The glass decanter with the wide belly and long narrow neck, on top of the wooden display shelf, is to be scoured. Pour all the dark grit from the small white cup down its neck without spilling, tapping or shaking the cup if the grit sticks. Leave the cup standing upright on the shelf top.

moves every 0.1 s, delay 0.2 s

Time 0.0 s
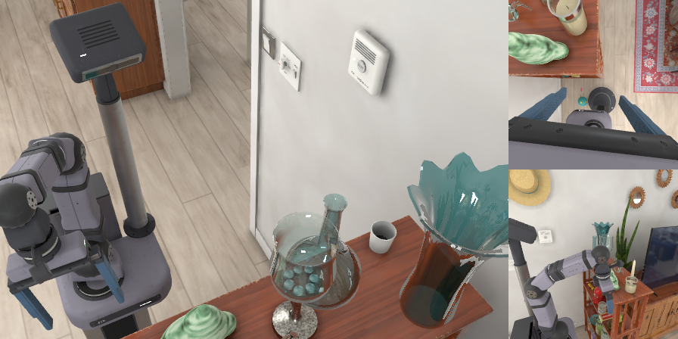C546 R423723373521597488407516468128e401692447

hold
R503495501498494501500
R507488502495485503500
R513482504492475504500
R518477506489467506497
R522476508488461507500
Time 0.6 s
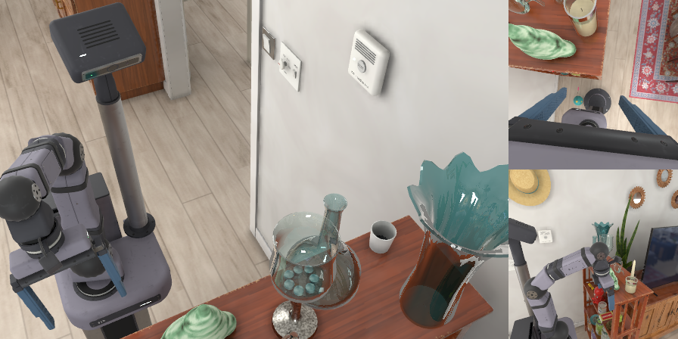C546 R425720373520597486412511453128e400692447

R524477510487458508497
R524480511487457509500
R525483513487457509497
R526485514487457509500
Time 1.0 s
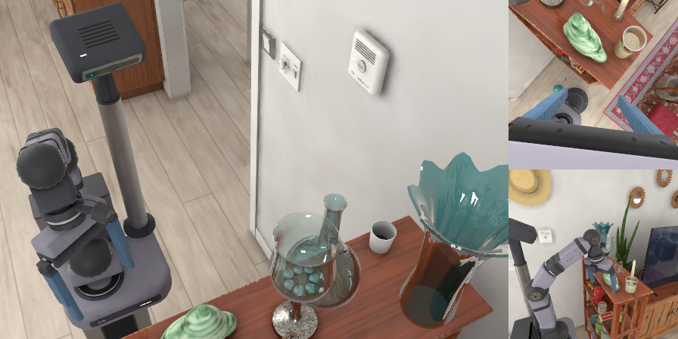C546 R435709377519596479455489411122e398691445

R526487514487457510496
R526490515487457511500
R527492516487457512496
R527493516487458512500
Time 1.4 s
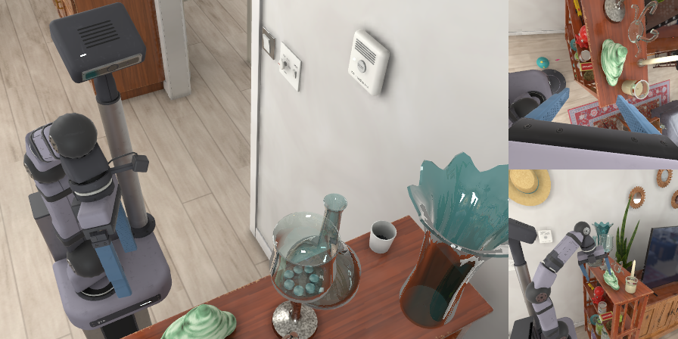C546 R447703384520594472522468408115e395691441

R529494517487457512496
R529496517486458513500
R529498518485458513496
R530498520485458514500
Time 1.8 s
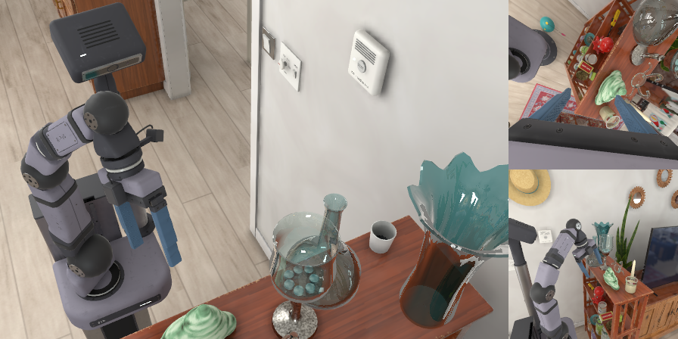C546 R459700391522591465578462450107e395691437

R531499521485460515496
R533501521484460515500
R533502521483460515496
R532503522482461516500
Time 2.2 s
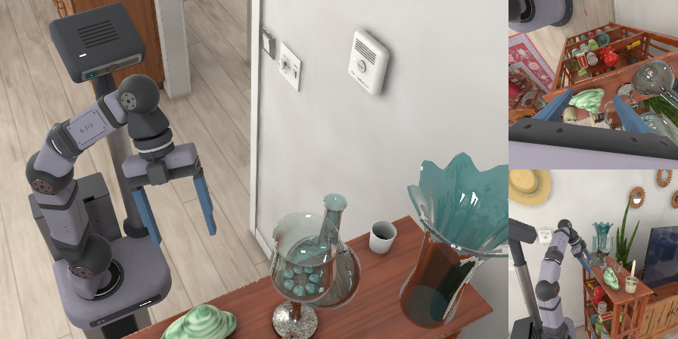C546 R473699401526587458596479515099e399691434

R534504523481461517500
R536505523480462517500
R537506523479463518497
R537507523478464519500
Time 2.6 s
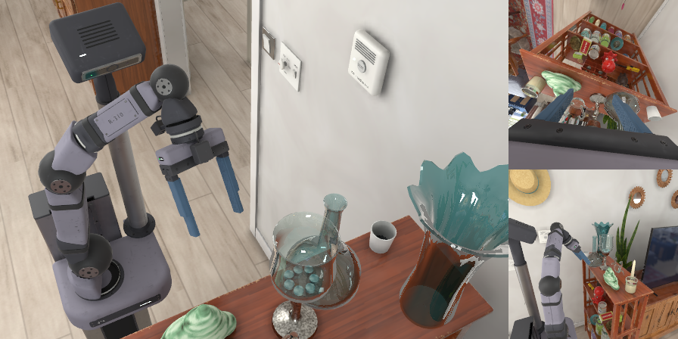C546 R488701411532581451571514569095e405690434

R538508523478465519500
R538509523477466519500
R538509523475466519500
R539510522474467520500
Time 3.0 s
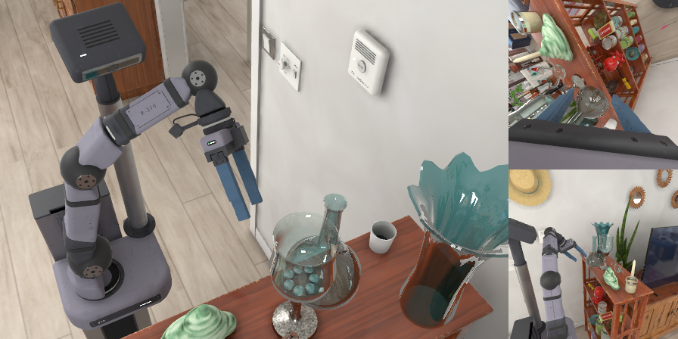C546 R506705423540571442510559580092e417692439

R539511521473469521500
R540512519472470521500
R541512518471471522500
R541513515470473522500
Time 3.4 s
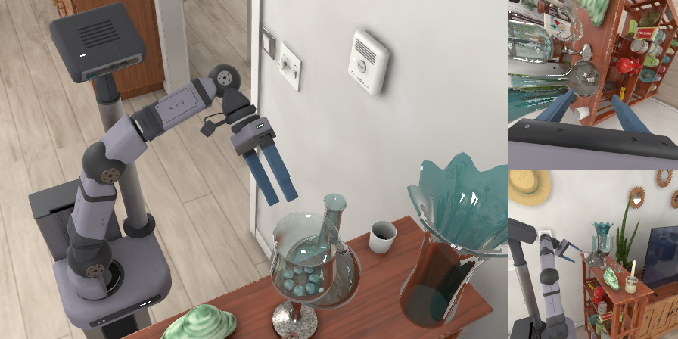C546 R523709433548559435456580540092e426695445

R542514513469474522500
R542514508468476523500
R542515503467478523500
R541516496468481522500
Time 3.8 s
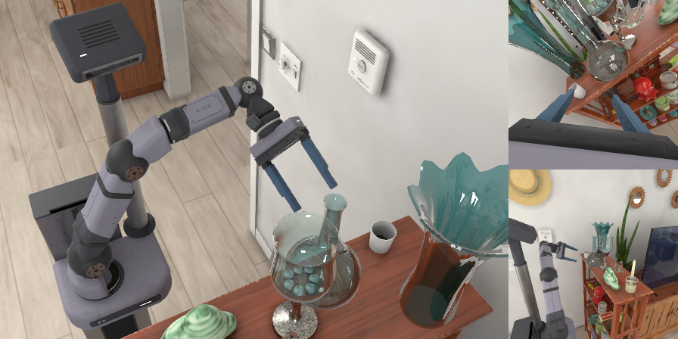C546 R539715438556547431428568487092e434699450

R538515491471484521500
R532513487476487517500
R525511485481490513500
R519508485486493510500
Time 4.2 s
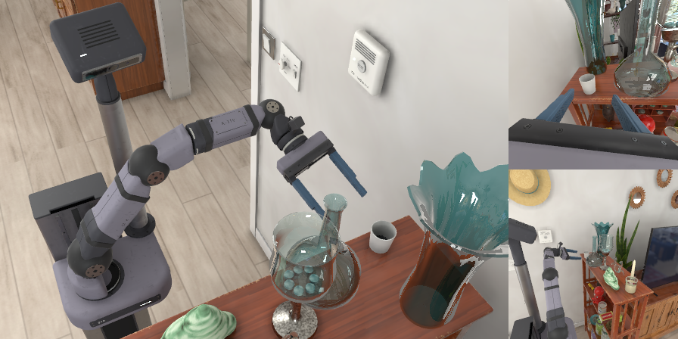C546 R559722436562531428422520441092e446708454

R515506487489495507500
R509504492493497504500
R503502497
hold
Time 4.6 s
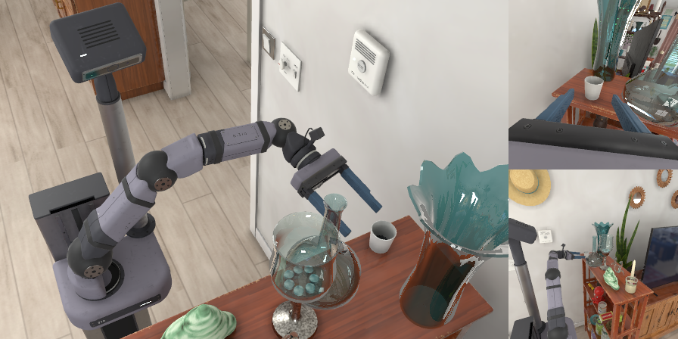C546 R565725430564526428426500433092e449710452

hold
R501500499
R505501494
R511503488501500500491
R517506481
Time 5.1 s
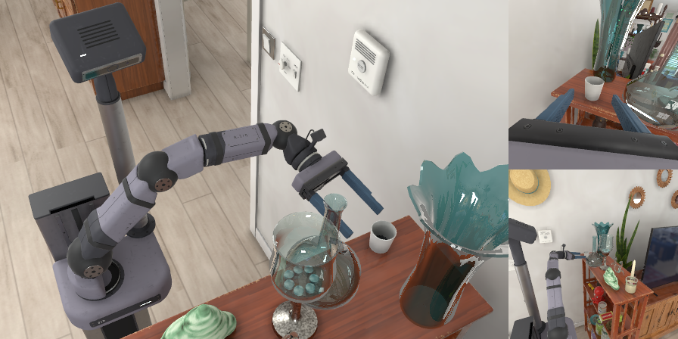C546 R566725430565526428426500433092e449710452

R520507478500500499491
R517506480
R513504486
R506502494500500500500
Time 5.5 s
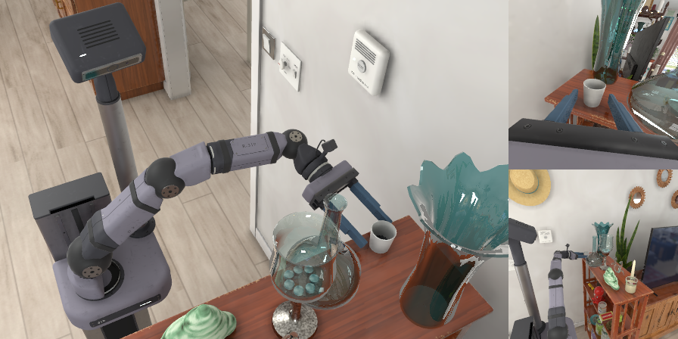C546 R572728423564526428425501433074e454714450

hold
hold
R500500500500500500461
hold
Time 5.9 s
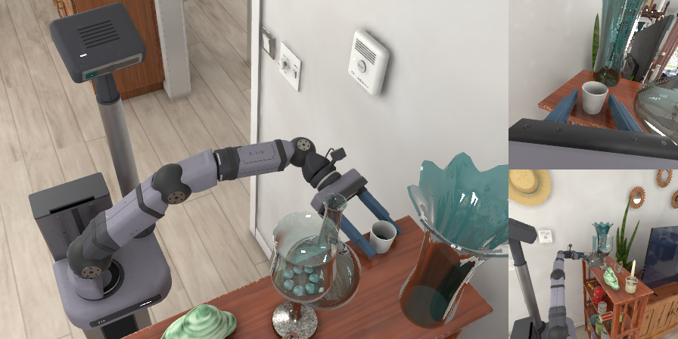C546 R576729419564526428425501434074e457716449

hold
hold
hold
hold
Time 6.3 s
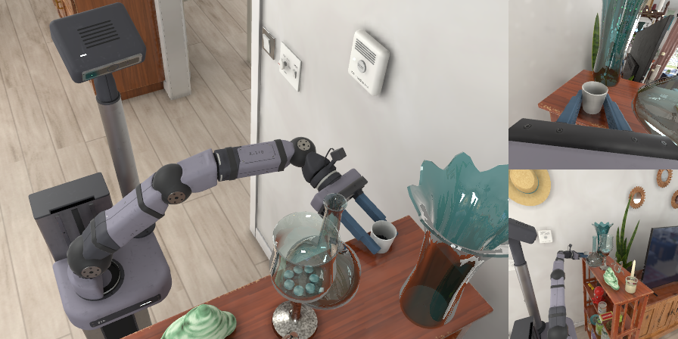C546 R576729419564526428425501434048e457716449

hold
R499489500
R498476501
R493463501503499497500
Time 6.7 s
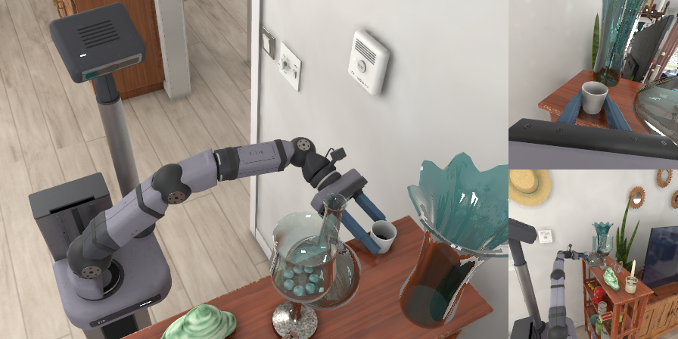C546 R576729419564526428425501434048e457716449

R489457500506499494500
R485453500510498491500
R483454500512498489500
R483456500512497488500
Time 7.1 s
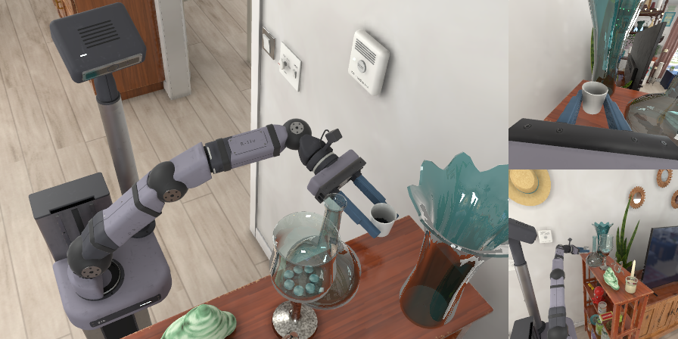C546 R572712419567527430426509433048e455714448

R484460500512497488500
R484461499513497487500
R486463498512497487500
R487464497512497487500
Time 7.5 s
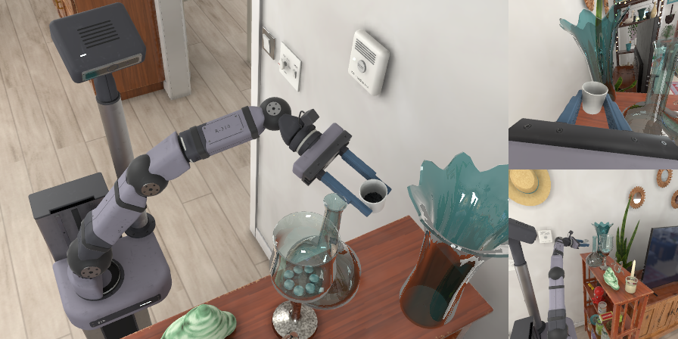C546 R565693419575527439434536434048e445705445

R489464496512498488500
R491464495512498487500
R492466493512499487500
R492468490512499487500
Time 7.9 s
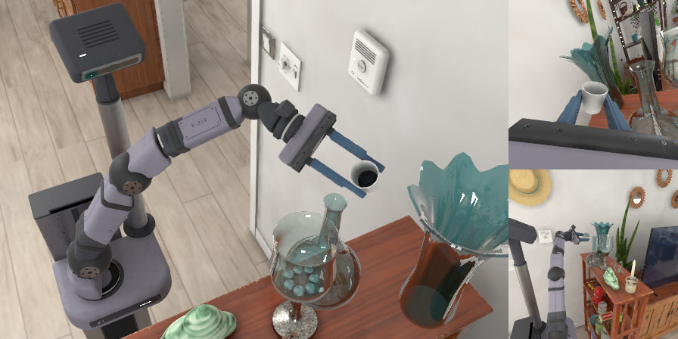C546 R559676417582522447445559441048e437699441

R492471487512499488500
R492480487510499490500
R492490488507500493500
R495496493
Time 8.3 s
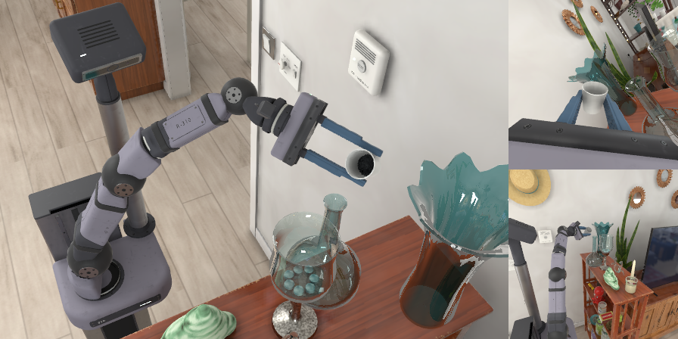C546 R555663413586516452459578453048e434698438

hold
hold
R501501500500500500500
hold
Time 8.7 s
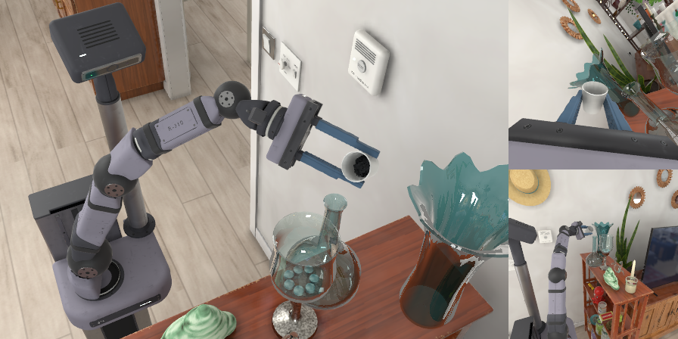C546 R554661410587515453463582457048e431696436

R499499500
hold
hold
R499500499504500497500
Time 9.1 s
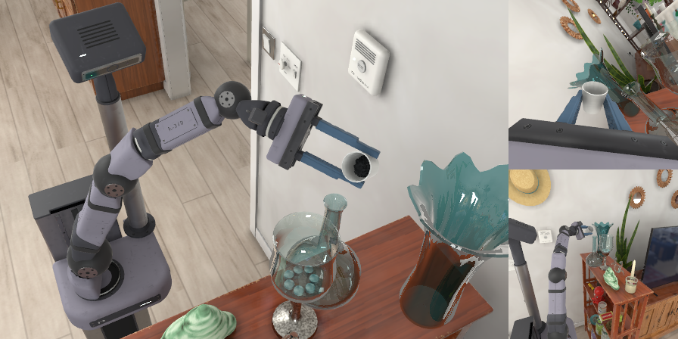C546 R554661410587515453463582457048e431696436

R498500497507500494500
R495501495509500491500
R493501493512500490500
R492501493513500489500
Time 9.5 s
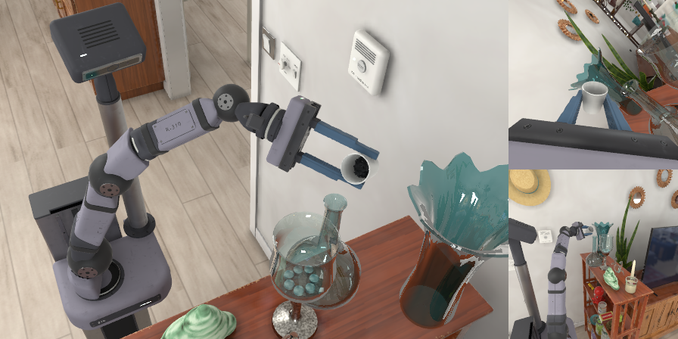C546 R553662409588512454470589465048e426694435

R493501494512500489500
R495500495512500489500
R496499495512501490500
R496498496512501490500
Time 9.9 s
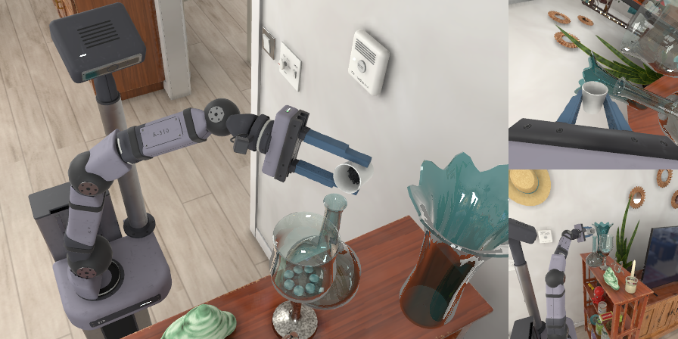C546 R550662406590506456484597481048e419692434

R497498497511500491500
R497498497510500492500
R497498496508500492500
R498498498507500493500
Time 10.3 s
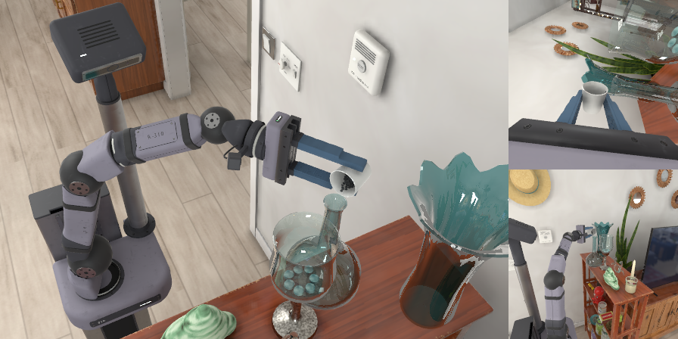C546 R549661405590501456498600498048e415692434

R498499498507500494500
R499499499506500495500
R499499498505500496500
R499499498504501496500
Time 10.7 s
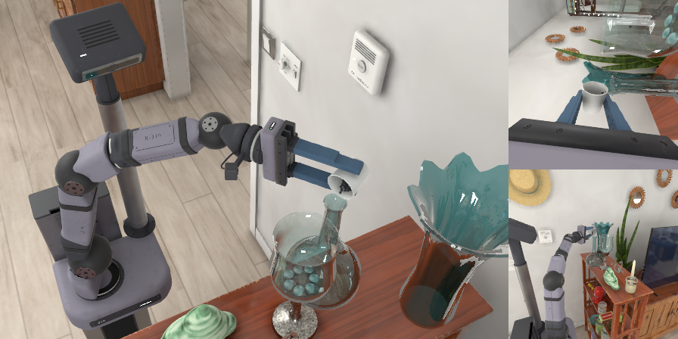C546 R548661404590497456508599510048e413691433

R499499499504501496500
R499499499503500497500
R499499499503500497500
R499499499504500497500
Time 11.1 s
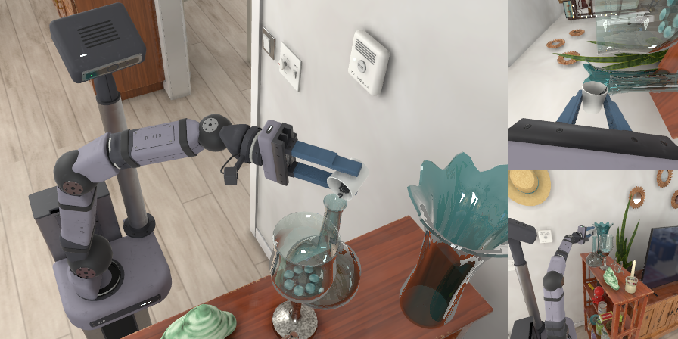C546 R547660403589494456514598516048e412691433

R499499499504500497500
R499499499503500497500
R498500498503500497500
R498499498503500497500
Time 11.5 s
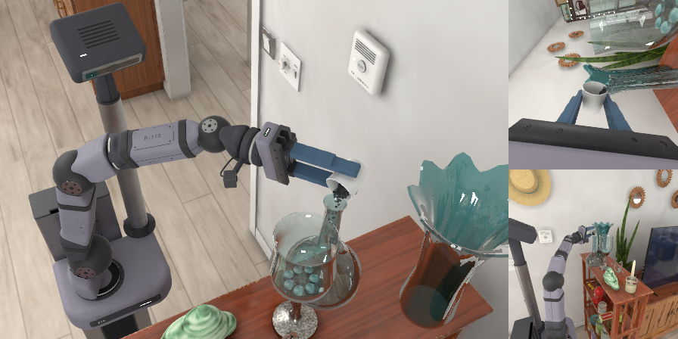C546 R547660403589493455518596522048e412691433

R499498499504500496500
R499499499504500497500
R499500499503500497500
R499499498503500497500
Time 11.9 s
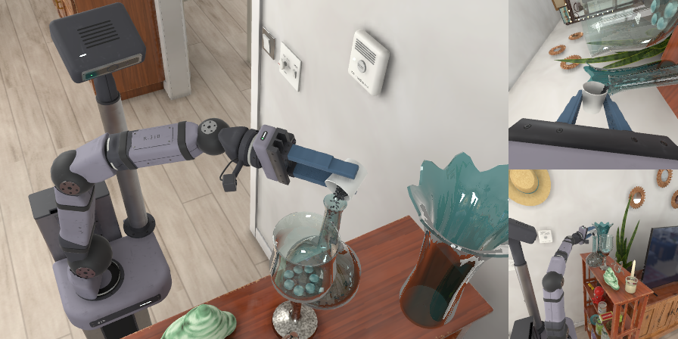C546 R547659402589491455523593527048e411691433

R499499498503500497500
R499499499503500497500
R499499499503500497500
R499499499503500497500
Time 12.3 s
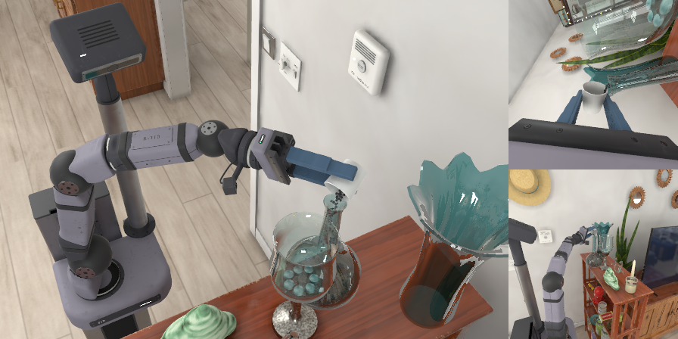C546 R546659401588489455527591531048e411691433

R499500498503500497500
R499500498503500497500
R498500499504500497500
R498499499504500497500
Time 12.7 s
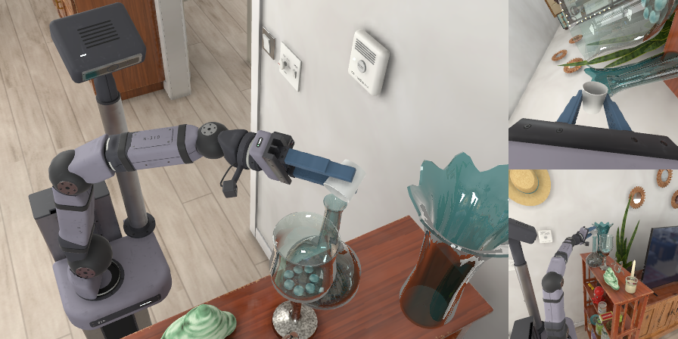C546 R546659401588487454531588536048e410691433

R499499499504500497500
R499499498504501497500
R499500498503501497500
R499500500502500498500
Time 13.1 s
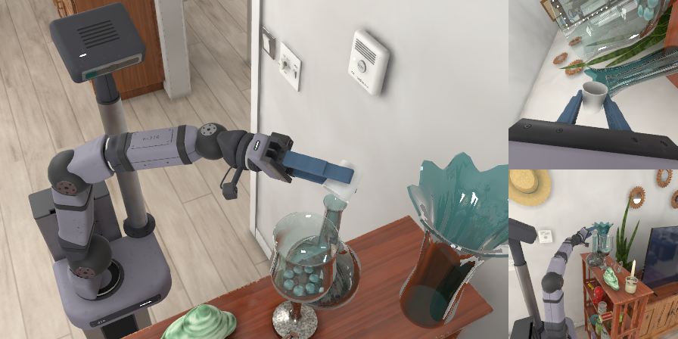C546 R545658400587486453536584541048e410691433

hold
R500500500
hold
R501500500499500500500
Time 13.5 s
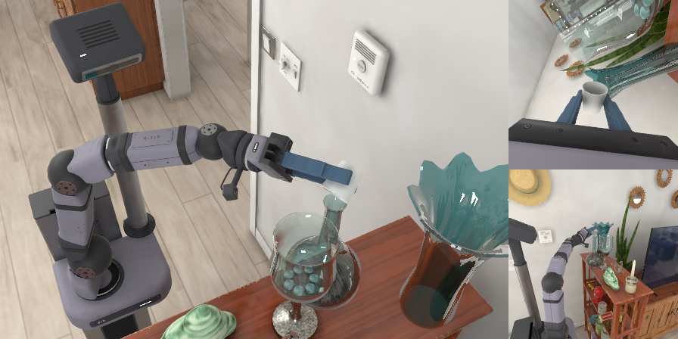C546 R545658400587486453537582543048e409691433

R501498501496500503500
R502497503492500507500
R504498504490500510500
R505500505488500511500
R504501505487499511500
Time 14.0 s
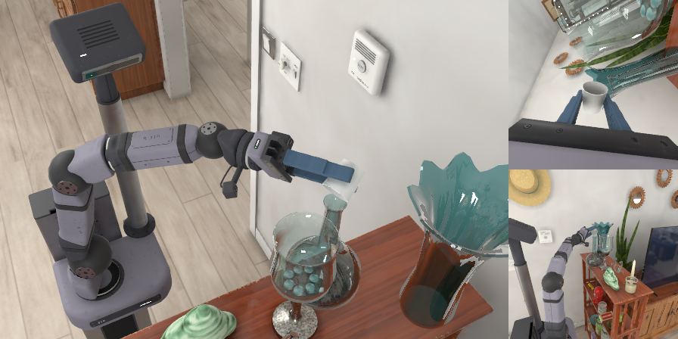C546 R545658401587487453533587537048e410691433

R504501505487499511500
R503502504488500511500
R504503505487500512500
R504504505487500512500
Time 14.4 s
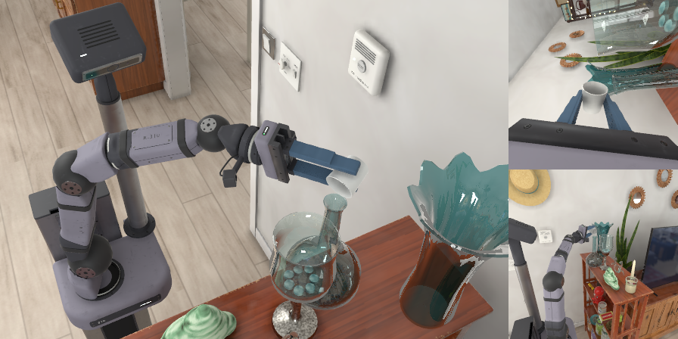C546 R547658403589493456517596520048e412691433

R504504504487500511500
R504504504487500511500
R504504504488500511500
R504503505488500511500
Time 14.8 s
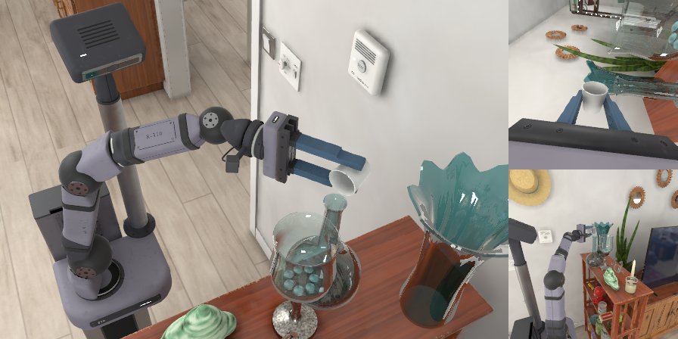C546 R549659405590500456500600500048e415692434

R504503505487499512500
R505503505487499512500
R505502506487500511500
R506501506487500511500
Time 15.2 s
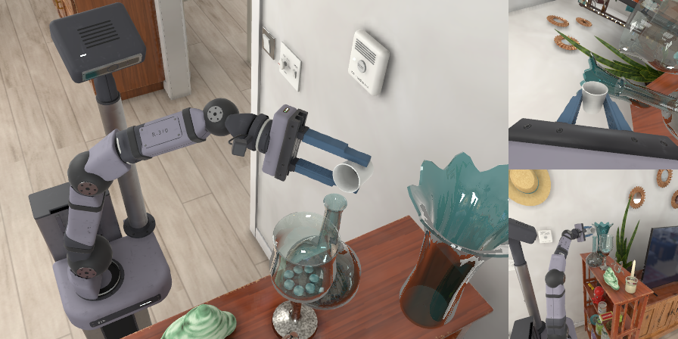C546 R550661407589507456483597481048e420692434

R506501506487500511500
R508504510488500511500
R510508513488500511500
R509513513489500510500
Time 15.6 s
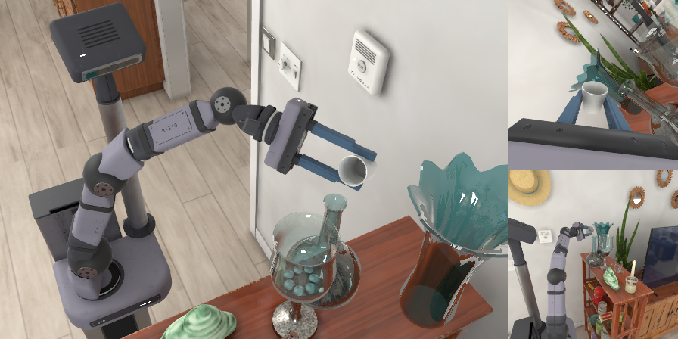C546 R553662409588513454467586462048e427695436

R506515510491501508500
R502510506495500504500
hold
R500500500500500500500
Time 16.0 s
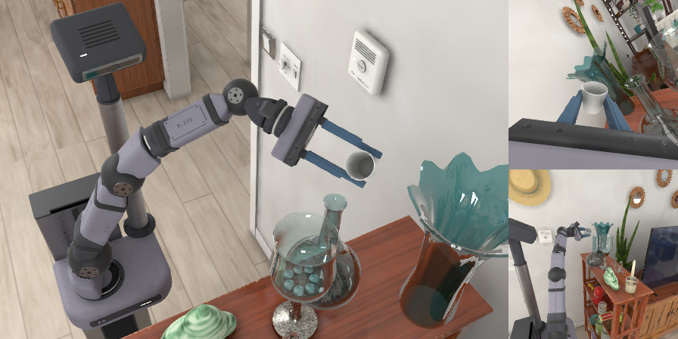C546 R556667415585518450455573449048e434698439

hold
hold
R502508502497500504500
R504518505493501507500
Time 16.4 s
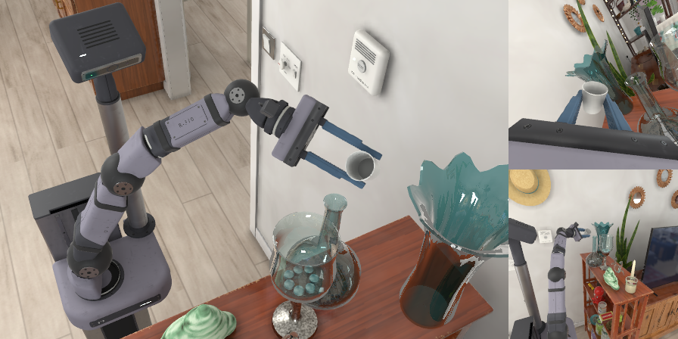C546 R557668415585518450454572448048e434697439

R507526506491501509500
R509531506489502511500
R510533504488502513500
R511534503488502513500
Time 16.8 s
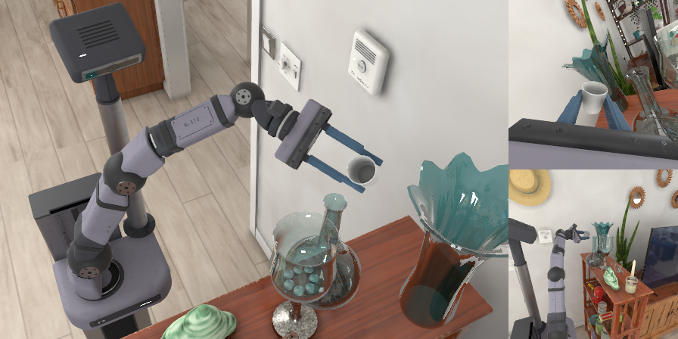C546 R558675417583521448448563442048e435698440

R513535502489503512500
R514536502489503512500
R515537502488503512500
R516538500488503512500
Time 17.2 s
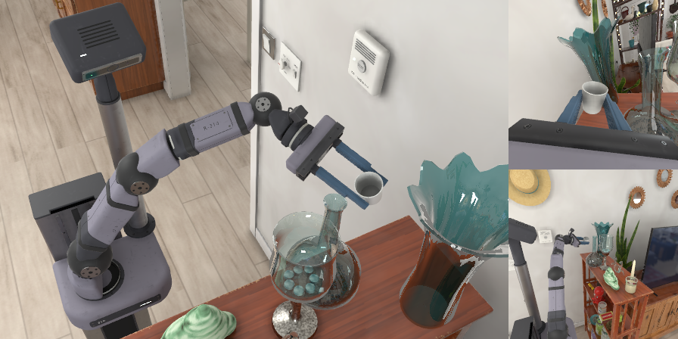C546 R564692419575527439434537435048e444704444

R517541500488503511500
R517543500488503510500
R514542500490502508500
R511539500493501506500
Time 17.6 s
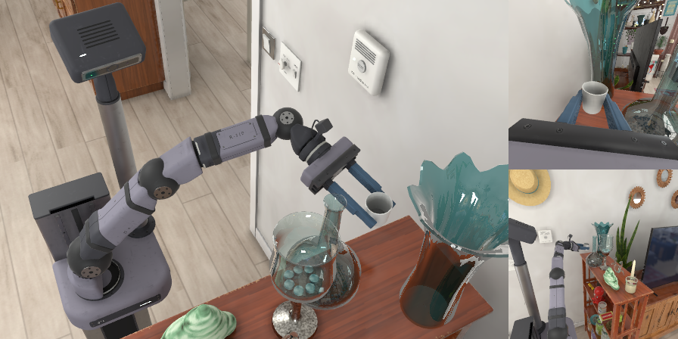C546 R570707419568527432427515433048e452711447

R506531499497500504500
R503523500
R501515500
R500509500
